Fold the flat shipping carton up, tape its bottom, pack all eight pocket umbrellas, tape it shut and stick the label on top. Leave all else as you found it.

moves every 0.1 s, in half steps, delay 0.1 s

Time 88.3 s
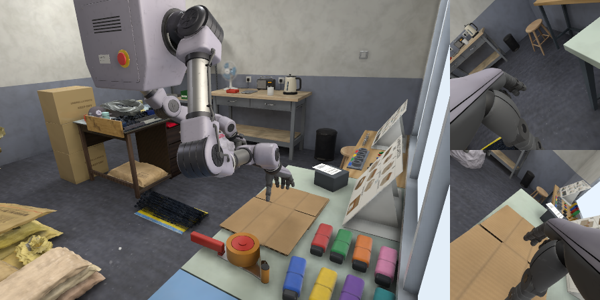C520 R543632484500600500555500584096t515488623i526605624m505606625r484606622l460602603e483561401 L515638596500600500445500416096t515512623i526395624m505394625r484394622l460398603e436556538

hold
Lt507496501i500497499m500499500
Lt537474501i501491496m500491499r500496499
Lt558443487i503475486m500478495r499486495l499495497
Lt551418467i504468477m500461483r497472485l498490493
Lt511412453i504470475m500464479r497469480l496483486
Lt486438464i502484485l496484484
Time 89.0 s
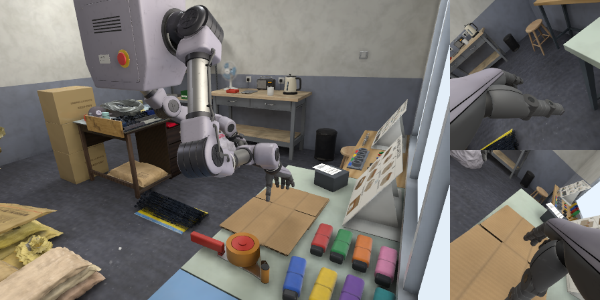C520 R543632484500600500555500584096t515488623i526605624m505606625r484606622l460602603e483561401 L515638596500600500445500416075t574461612i528373613m505370620r482379616l459393600e436556538

Lm500491491r499489489l498490489
Lt487489495i500497496l499496495
Lt492495498i500499498
R509508506494494501500t500503501i500497501m500496500r500496500l501497501 L490510506504492493500t495497498r500499499
R523520516486486499500t500507501i499493501m500493500r501493500l501495503 L477526517511478480500i500500499
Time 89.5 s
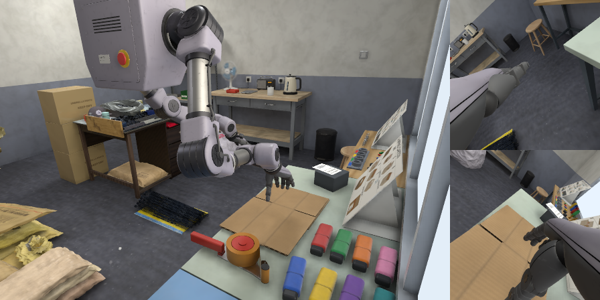C520 R543632484500600500555500584096t515488623i526605624m505606625r484606622l460602603e483561401 L515638596500600500445500416031t559398576i530359600m505347602r480356598l456380589e436556538

R535528527482476500500t500510501i499490501m500490500r501490500l502493503 L463536526516468467500
R541530534477468501500t500511500i499490500m500489500r501490500l501494503 L457538527518466457500i500499499
R542522539477464503500t500510500i499490500m500489500r501489500l501495502 L460536513519482455500i500499499
R543514543478460505500t500511500i499490500m500489500r501489500l501494502 L461530499520504458500
R538504546482458508500t500511500i499490500m500489500r501489500l502492502 L465516490520518466500i500498498
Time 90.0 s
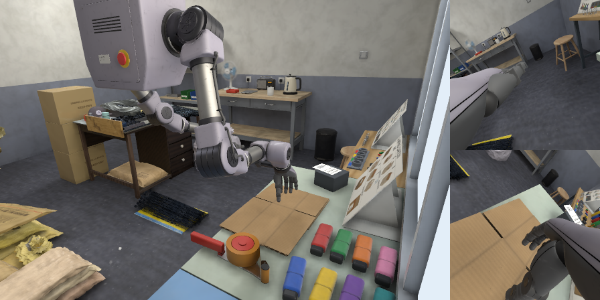C520 R552638491501599483534516593076t515501624i525592626m505592625r485592622l462594607e494568416 L508646602529594516469525408028t556396574i530360601m505347602r480356598l456380589e427563533

R538494548486456507500t500511500i499490500m500489500r501490500l502491502 L467504490521524472500
R536486549492456508500t500505500i500499500m500499500r500495500l502492501 L472490497520524476500
R533478551494456509500t501517498i499493499m500496499r500496500l502492500 L471482499520524478500i500499498
R531470552497454512500t499500500i500498500m500498500l500499500 L472476497511524472500i500499498
R527466552499454512500t500499500i500499500m500499500r500498500l500498500 L473476492495524462500i500499499
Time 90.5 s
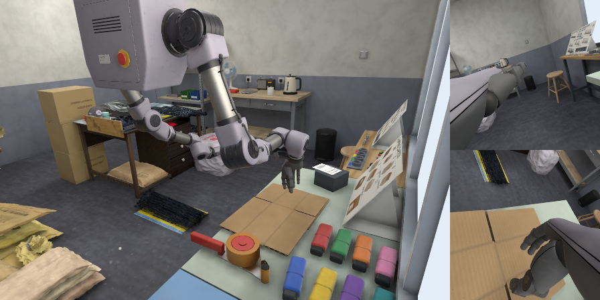C520 R562636503504596473493528596050t515516624i524581626m505582625r486580622l465580610e509570436 L500645600556579524462550423029t556396574i530358600m505347602r480356598l456380589e414569531

R526458553504452511500t499495500i500499500m500498500l500499500 L473478485477524460500i500499499
R526450555508450510500t500499500i500499500m500498500 L470480479464528463500
R524444553510450511500l500499500 L473480477454530469500i500499498
R523438551514450511500 L471478477446532475500
R521434550516452512500 L469474482442532484500i500499499
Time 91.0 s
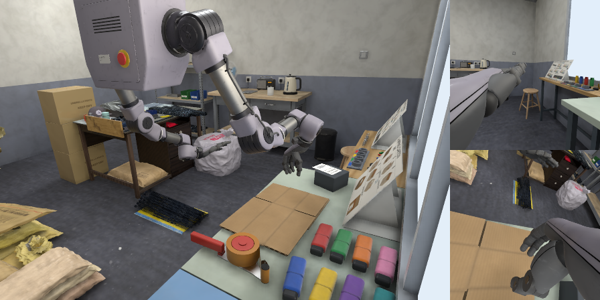C520 R569625517505598479449521583046t515516624i523578626m505577625r486578622l465578610e523565455 L494639594581558492459546421029t556396574i530359600m505347602r480356598l456380588e405570534

R521430550518450512500 L468474486438532494500i500499499
R516432545520454511500 L469472493437528504500
R514436538519460508500 L469470499436524512500i500498497
R509456523513472505500 L470466503436520520500i500499498
R504480511507488504500 L472462514438514527500
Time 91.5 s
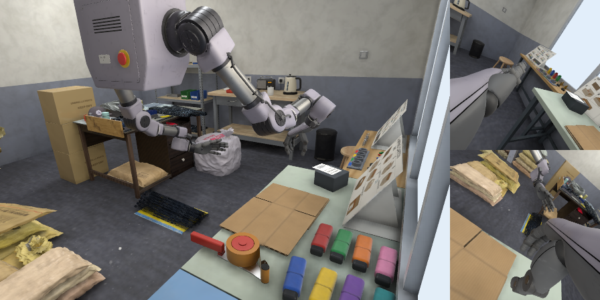C520 R573607530501600497417503555046t515516624i523578626m505577625r486578622l465578610e534556469 L485631589574537444439501421029t556396574i530359600m505347602r480356598l456380588e401569539

R500496502 L476458523443508534500i500499499
L479452528443502540500i500499499
L487444536449494543500
L490438541454486549500i500499498
L493430546459478550500i500498497
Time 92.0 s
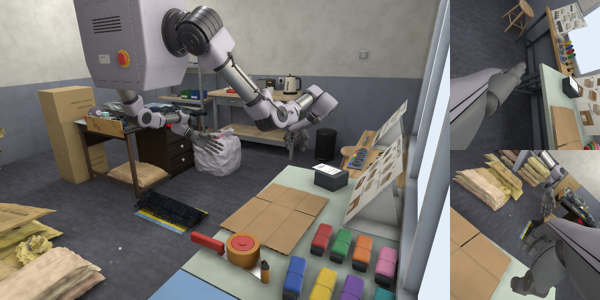C520 R574604532500600501414499551046t515516624i523578626m505577625r486578622l465578610e536554471 L478619595562523425446443438029t556396574i530359600m505347602r480356598l456380588e402566546

L499424549466472549500
L503416550470464548500
L505406550477456546500
L504406546483454539500
L503412540487456530500
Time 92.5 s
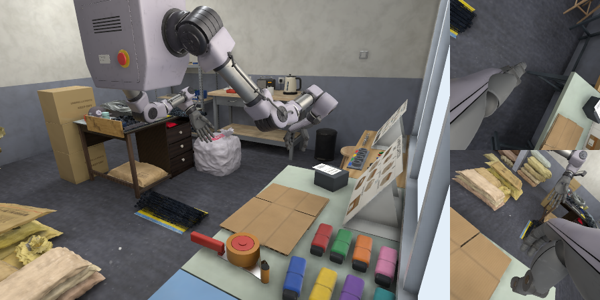C520 R574604532500600501414500551046t515516624i523578626m505577625r486578622l465578610e536554471 L477598608571532437498411453030t556396574i530357597m505347602r480356598l456380588e409563550

L502434525492468519500
L504468509496484507500
L504492501
hold
hold
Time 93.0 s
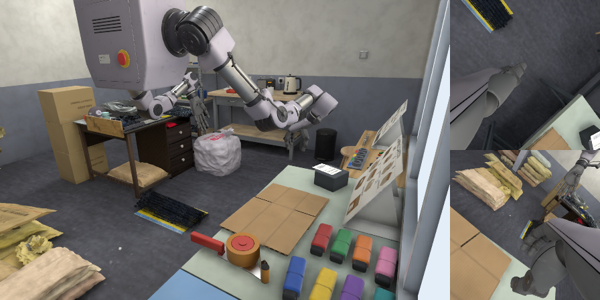C520 R574604532500600500414500551046t515516624i523578626m505577625r486578622l465578610e536554471 L478585615579540454523410462030t556396574i530357597m505347602r480356598l456380588e413560552

hold
Ll500498498
B500502497
Ll500500499 B500505491
Ll500499499 B501509484
B502513477
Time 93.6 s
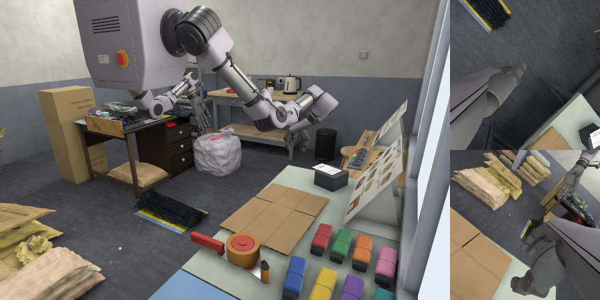C520 R574604530500600500415500552046t515516624i523578626m505577625r486578622l465578610e535554470 L479585615578540452522410462030t556396574i530357597m505347602r480356598l456379587e413560553

Ll500499499 B502517470
R500500502 B502520464
B503523458
B504527453
B504530447
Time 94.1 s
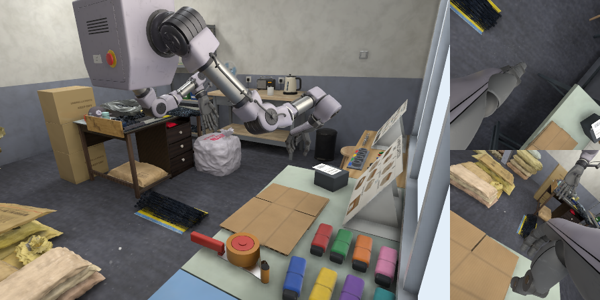C520 R573604518500600501422500563046t515516624i523578626m505577625r486578622l465578610e527554464 L490585614571540442517410459030t556396574i530357597m505347602r480356598l456378585e416560561

B504532442
B505536436
B506538432
B507541427
B507543423
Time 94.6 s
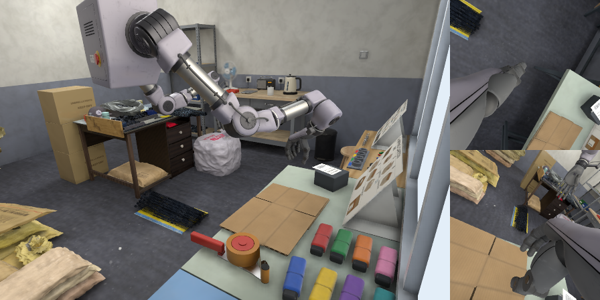C520 R566604498500600501439499579046t515516624i523578626m505577625r486578622l465578610e510554456 L508585610556540427507410456030t556396574i530357597m505347602r480356598l456378585e423560575

B507544421
B507544420
B507546418
B508548414
B508548414
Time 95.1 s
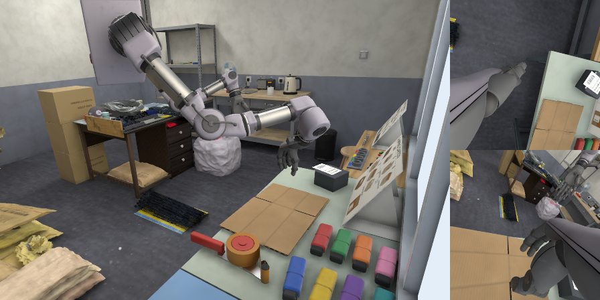C520 R551604474500600501465499594046t515516624i523578626m505577625r486578622l465578610e486554451 L529585599532540414493410456030t556396574i530357597m505347602r480356598l456378585e438560590

B508548414
B508547414
B508547414
B508547415
B507546419
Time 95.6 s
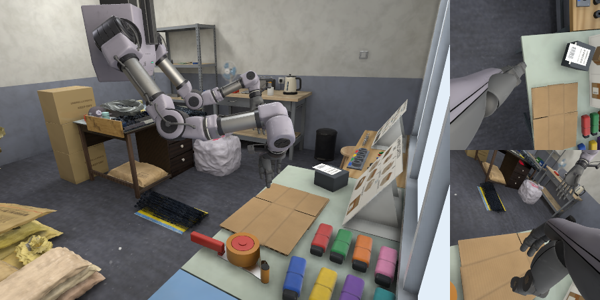C520 R531604456500600501494499600046t515516624i523578626m505577625r486578622l465578610e459554454 L545585582506540408481410460030t556396574i530357597m505347602r480356598l456378585e457560601

B507545420
B507543422
B507541425
B506540428
B505537434
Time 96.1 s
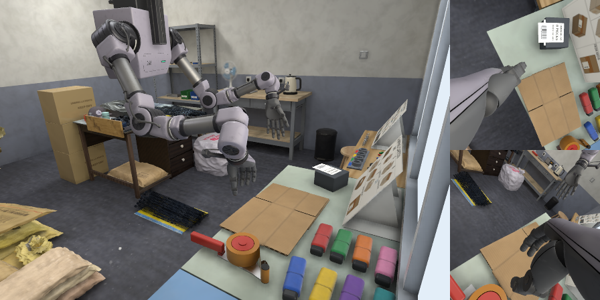C520 R503604445501600500525499597046t515516624i523578626m505577625r486578622l465578610e436554464 L557585560476540411470410468030t556396574i530357597m505347602r480356598l456378585e478560605

B505535439
L500500500 B505532443
B504529448
B503526454
B503522460
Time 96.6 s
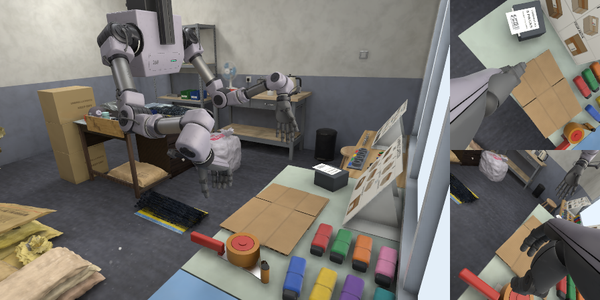C520 R484604442501600500546499589046t515516624i523578626m505577625r486578622l465578610e422554476 L561585543458540418463410475030t556396574i530357597m505347602r480356598l456378585e494560604

B502519465
B502515472
B501512478
B501508486
B500505492
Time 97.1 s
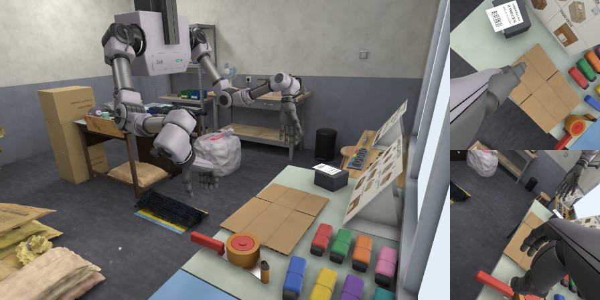C520 R474604442501600500555499584046t515516624i523578626m505577625r486578622l465578610e415554483 L561585534449540423461410479030t556396574i530357597m505347602r480356598l456378585e502560602

hold
hold
hold
hold
hold
hold
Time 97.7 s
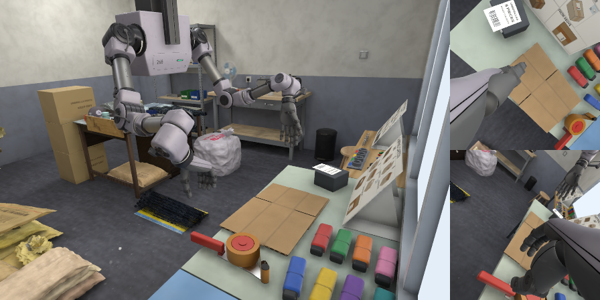C520 R473604443500600500556500583046t515516624i523578626m505577625r486578622l465578610e414554484 L561585534449540424461410480030t556396574i530357597m505347602r480356598l456378585e502560602

R500508500e500508500 L500508500e500508500
R500522500e500522500 L500522500e500522500
R500536500e500536500 L500536500e500536500
R500548500e502544500 L500548500e500544500
R500556500e504546501 L500556500e498546501
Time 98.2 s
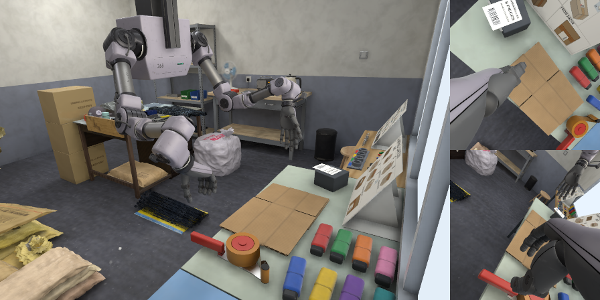C520 R473610443500600500556500583046t515516624i523578626m505577625r486578622l465578610e414558484 L561591534449540424461410480030t556396574i530357597m505347602r480356598l456378585e502564602

R500550500e502544500 L500550500e498544501
R500544500e500544500 L500544500e500544500
R500540500e498542500 L500540500e500542500
R500544500e500542500 L500544500e500542500
R498542500e500542500 L500542500e500542500
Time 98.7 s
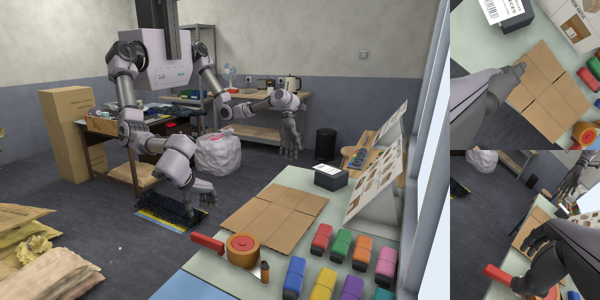C520 R473623442501600500556500583046t515516624i523578626m505577625r486578622l465578610e415570484 L561603534449540424461410480030t556396574i530357597m505347602r480356598l456378585e502576602

R500542500e498544500 L500542500e500544500
R500540500e498544500 L500540500e500544500
R500532500e498542500 L500532500e500542500
R500520500e496532499 L500520500e502532499
hold
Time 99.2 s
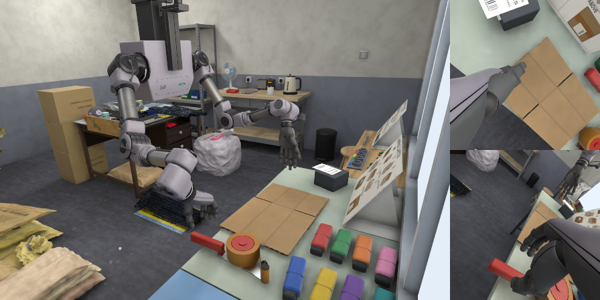C520 R473632443500600500556499583046t515516624i523578626m505577625r486578622l465578610e415581484 L561613534449540424461410480030t556396574i530357597m505347602r480356598l456378585e502588602

hold
hold
hold
hold
R502502500 L500502502
hold
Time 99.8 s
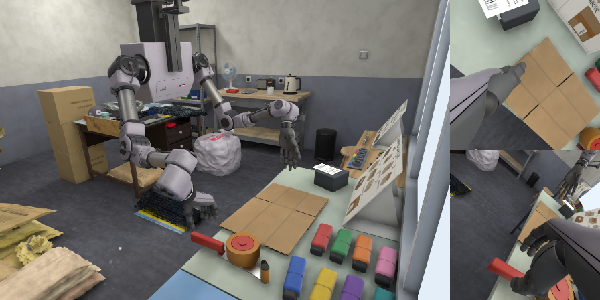C520 R473633443500600500556500583046t515516624i523578626m505577625r486578622l465578610e414583484 L561614534449540424461410480030t556396574i530357597m505347602r480356598l456378585e503589602

R504500501500498500500 L501500504500498500500
R506500499 L501500506
R506500499 L501502506
R506502501500498500500 L501502506500498500500
R504502501 L499500504
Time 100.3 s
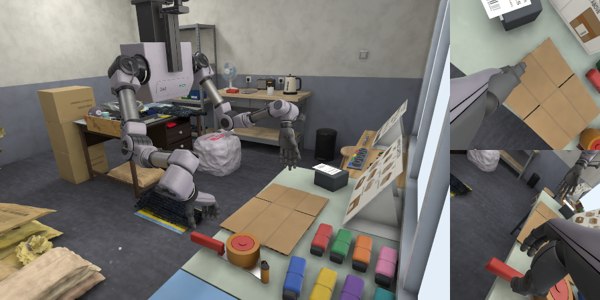C520 R474633443501600500555500584046t515516624i523578626m505577625r486578622l465578610e416583484 L561614535450540423461410479030t556396574i530357597m505347602r480356598l456378585e502590603

R504500499 L499500504
R506500499500498500500 L501500506500498500500
R506500499 L501500506
R506500501 L501500506
R504500501500498502500 L499502504500498500500
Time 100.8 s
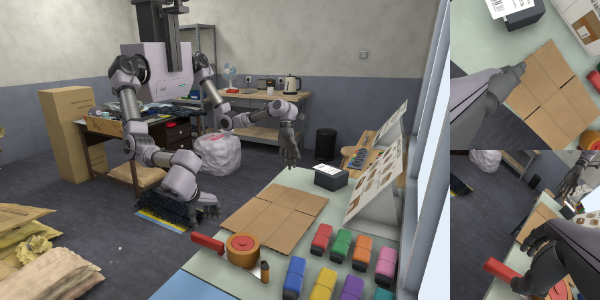C520 R476633443501600500553499585046t515516624i523578626m505577625r486578622l465578610e418582484 L561614536451540422461410479030t556396574i530357597m505347602r480356598l456378585e502591604

R506500501 L499502504
R506500501500498500500 L499500504
R506500499 L499500504
R504500499500498500500 L499500504
L500500502500498500500
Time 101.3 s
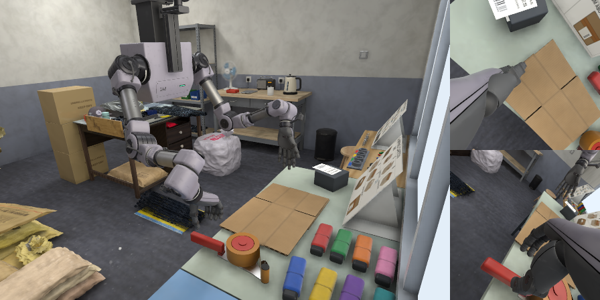C520 R477633443500600500552500585046t515516624i523578626m505577625r486578622l465578610e420581484 L561614538452540422461410478030t556396574i530357597m505347602r480356598l456378585e501591606

hold
L500500500
hold
R500506500t500501500i500498500m500499500r500498500l500499500
R501536496t500503500l500498500
R502566492500498500500t501513499i499493499m500497500r500498500
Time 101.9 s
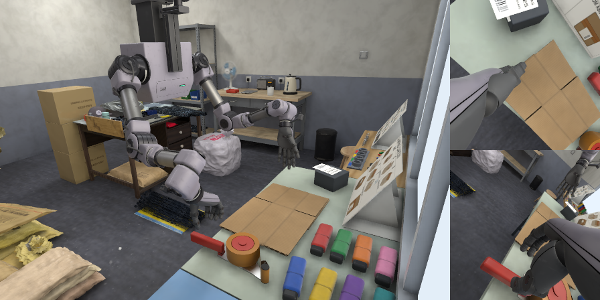C520 R477634443500600500552500586046t515516624i523577626m505577625r486578622l465578610e421581484 L561614538452540422462410478030t556396574i530357597m505347602r480356598l456378585e501591606

R501570494t500501500i500499500m500499500
R501560496
R499552498
R500544500
R502524500
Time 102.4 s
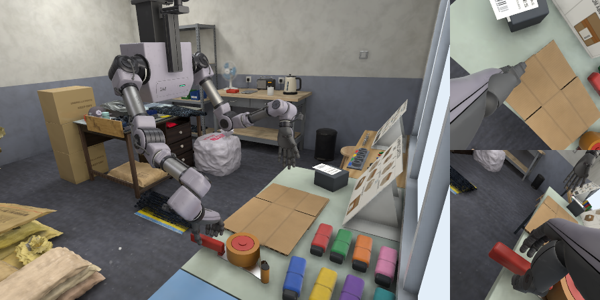C520 R477650442500600501551499586041t515519624i523575626m505575625r487576622l466577610e429575482 L561614538452540422462410478030t556396574i530357597m505347602r480356598l456378585e501591606

R502508500
hold
hold
Rt500501500i500498500m500499500r500498500l500499500
Rt500504500i499494500m500495500r500494500l501496500
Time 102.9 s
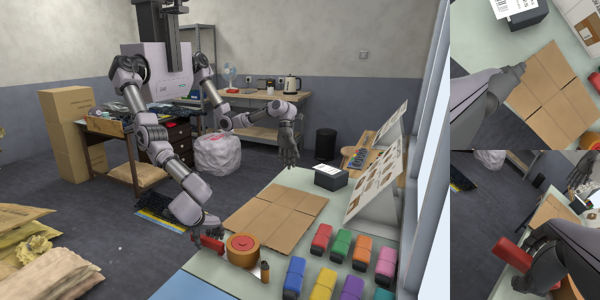C520 R477654442500600500551500586042t515518624i523575626m505575625r487576622l466577610e432572481 L561614538452540422462410478030t556396574i530357597m505347602r480356598l456378585e501591606

Rt500508500i499491500m500492500r501491500l502493500
Rt500510500i499490500m500490500r501490500l502490500
Rt500510500i499494500m500489500r500494500l502490500
Rt500508500i499494500m500495500r501494500l501495500
Rt500503500i500500499m500496500l501495500
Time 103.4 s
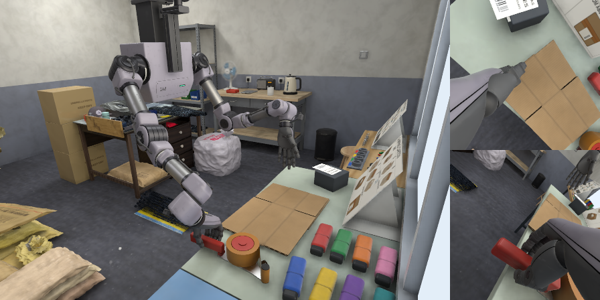C520 R477654442500600500551500586020t515529624i522564626m505564626r488565622l468565610e432572481 L561614538452540422462410478030t556396574i530357597m505347602r480356598l456378585e501591606

Ri500497499m500499499r501494500l501495500
Rt501509497i500494498m500497498r500497499
Rt502516495i499491498m500496498r500496499l500498499
Rl500498499
Rt502517495i499491498m500495499
Rl500499500
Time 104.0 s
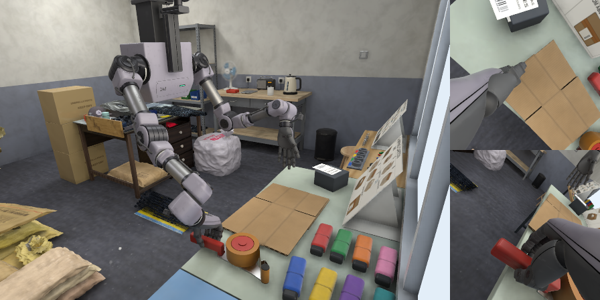C520 R477654442500600500551500586017t515529624i522561625m505562625r488562622l469561609e432572481 L561614538452540422462410478030t556396574i530357597m505347602r480356598l456378585e501591606

R499498498m500496499
hold
Rl500499500
R498498500
R480498499
R457500498500498500500
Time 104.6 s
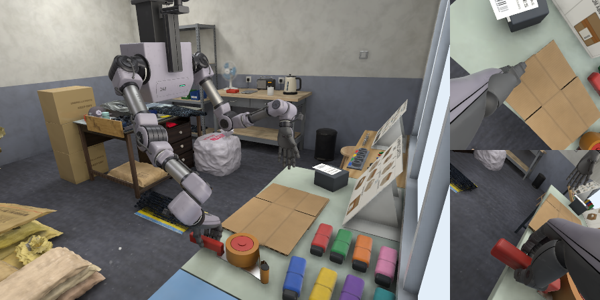C520 R477653442500600500551500586017t515529624i522561626m505562625r488562622l469562610e431573481 L561614538452540422462410478030t556396574i530357597m505347602r480356598l456378585e501591606

R441502496
R441500496
R445498497
R445500499500498500500
R445500497
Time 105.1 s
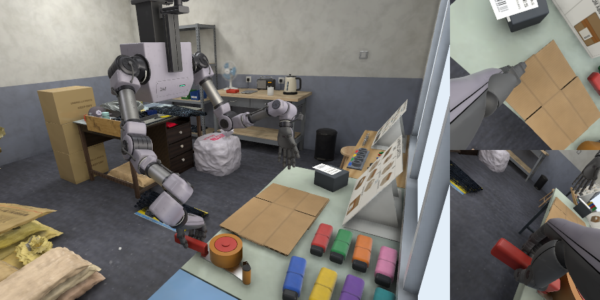C520 R462653441500600500550500587017t515529624i522561626m505562625r488562622l469561610e416582484 L561614538452540422462410478030t556396574i530357597m505347602r480356598l456378585e501591606

R449500496
R470500497
R490500500
hold
hold
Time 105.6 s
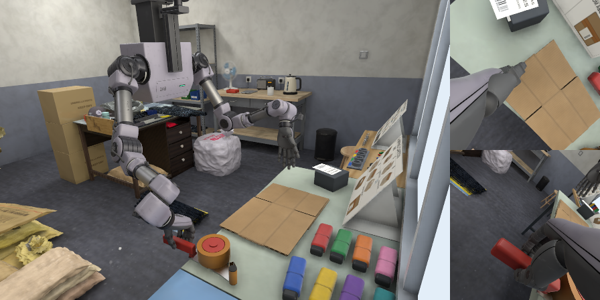C520 R454653441500600500549500587017t515529624i522561626m505562625r488561622l469561610e406585484 L561614538452540422462410478030t556396574i530357597m505347602r480356598l456378585e501591606

R500498498t501513496i500494498m500497499l499499500 L502500499500502500500
R500492498t500504499i500498499m500499500r500499500 L505500497
R500464500t500499500i500501500m500501500r500501500l500501500
R500436500
R496420499i500501500m500501500r500501500l500501500
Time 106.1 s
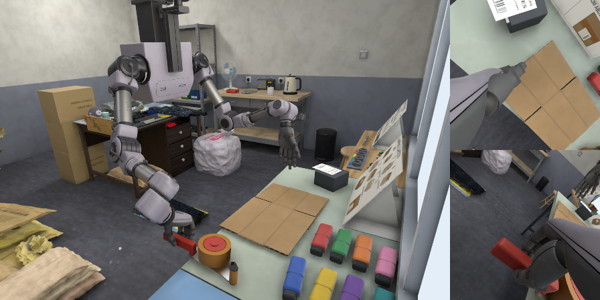C520 R454648441500600500549500587020t515527625i522562626m505563626r488562623l469562610e405585484 L562614537452540422461410478030t556396574i530357597m505347602r480356598l456378585e502591606

R498424500502502500500t500499500i500501500m500501500r500501500l500501500
R507452506506514508500t500497500i500504500m500504500r500504500l499505500
R514480511510530517500t500494500i501508500m500507500r499509499l498508500
R518492519515542522500t500492500i501510500m500510500r499509499l498509500
R522490522518550527500t500490500i501511500m500511500r499510499l498511500 L500500500
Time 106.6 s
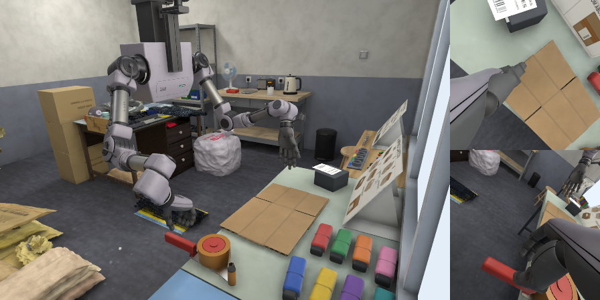C520 R455635443492600505561501579030t515524624i522568626m505568625r487569622l468568610e399584482 L562614537452540422461410478030t556396574i530357597m505347602r480356598l456378585e502591606

R524488522520552527500t500489500i501511500m500511500r499511500l498511500
R526488522520554527500t500488500i501511500m500511500r499512500l498509500
R526488521520552527500t500488500i501511500m500511500r499512500l498511500
R528486521522550528500t500491500i501509500m500509500r499509500l499507500
R530484521522552528500t500496500
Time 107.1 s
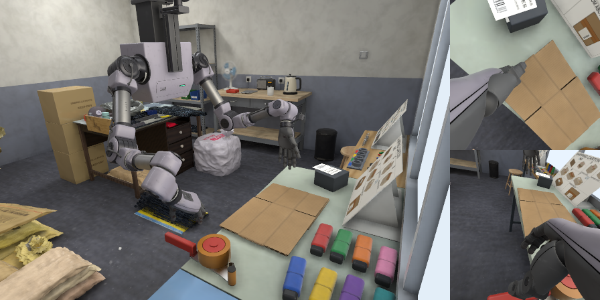C520 R461632449476592531590509543064t515507625i524586626m505586626r486586622l464586610e402585484 L562614537452540422461410478030t556396574i530357597m505347602r480356598l456378585e502591605

R532484522522554528500l500502499
R532484520523552526500
R533484518525550526500
R535484517525550526500
R535484517525550526500
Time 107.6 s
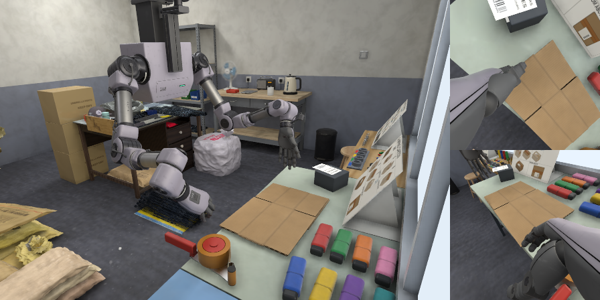C520 R470627456477575562596528502070t515504625i524589626m505589626r485589622l464586610e405586485 L562614537452540422461410478030t556396574i530357597m505347602r480356598l456378585e502591605

R538482515525552526500
R538482513527552527500
R540480512527552525500
R539482509527550525500
R537482509529548525500
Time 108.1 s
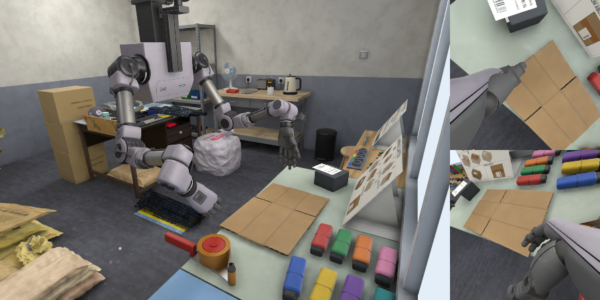C520 R481621460497554584579554469070t515504625i524589626m505589626r485589622l464585610e408587487 L562614537452540422461410478030t556396574i530357597m505347602r480356598l456378585e502591605

R537484507529548525500
R538484505529550525500
R538484505531550526500
R536484502531548526500
R537484500531548524500
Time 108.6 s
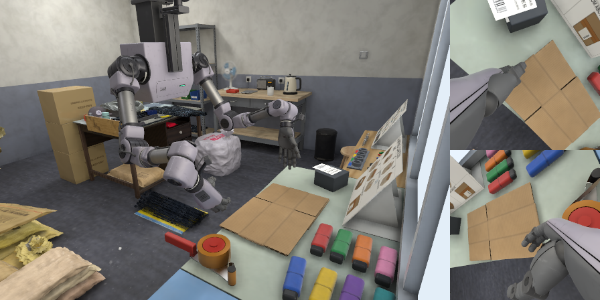C520 R492616462527531591545579459070t515504625i524589626m505589626r485589622l464585610e411588489 L562614537452540422461410478030t556396574i530357597m505347602r480356598l456378585e502591605

R535486500531548524500
R533488500531546524500
R527490498529542523500
R523490497525534518500
R513494497514520510500
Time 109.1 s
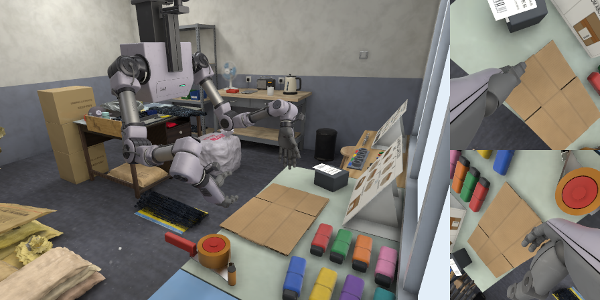C520 R502612461558516580512595472070t515504625i524589626m505589626r485589622l464585610e414588491 L562614537452540422461410478030t556396574i530357597m505347602r480356598l456378585e502591605

R504498499
hold
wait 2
Rt517507501i501509498m500504500r500501500
Rt544532494i503526493m500516500r499510499l499507498
Rt555558478i504542482m500538495r497529494l497516493
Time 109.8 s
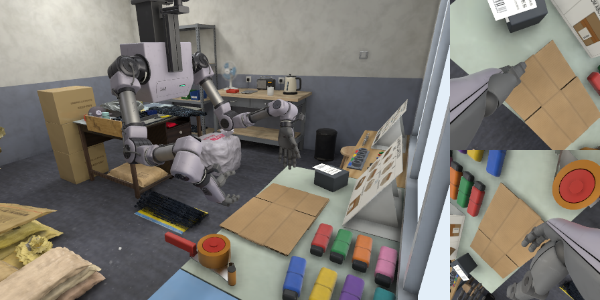C520 R503611461562514577508597476070t518505625i525591625m505590626r485589622l464585610e414588491 L562614537452540422461410478030t556396574i530357597m505347602r480356598l456378585e502591605

Rt537575460i504538479m500555480r496539488l494528484
Rt498571456i503527480m500545478r496542479l493529479
Rt484545470r497527482l495521483
Ri501507493m500508492
Rr500504495
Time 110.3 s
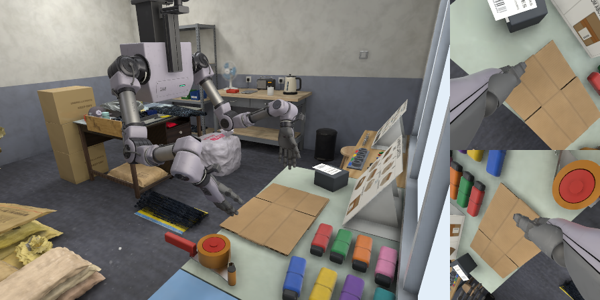C520 R503611461562514577508597476034t565597578i530641600m505651605r480640603l457616592e414588491 L562614537452540422461410478030t556396574i530357597m505347602r480356598l456378585e502591605

R502506500t495503498i500501498l499503497 L500506500502500499500
R505540505497500503500i500502498l500500499 L497540495505500497500
R508574510494502507500i500501499r500501499l500500499 L496578491507498496500
R505586512492502506500i500499500l500502497 L494590492507498496500
R506580510493502504500i500499501 L495582495505498495500
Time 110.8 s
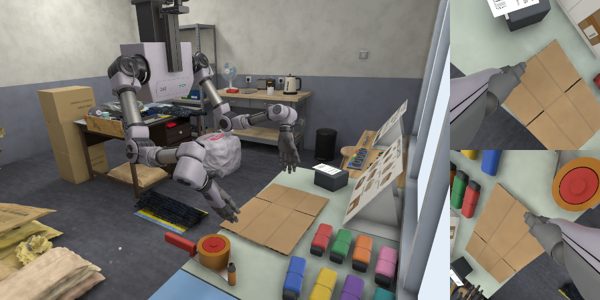C520 R504619462562517577506596474030t555604574i530645596m505653602r480644598l456619588e416589494 L561622536453543423460412476030t556396574i530357597m505347602r480356598l456378585e500592604

R507562506 L496564493503498497500
R506544508 L494546492
R511524515 L489524485
R513510524 L481510483
R495500530500500502500 L470500503500498498500
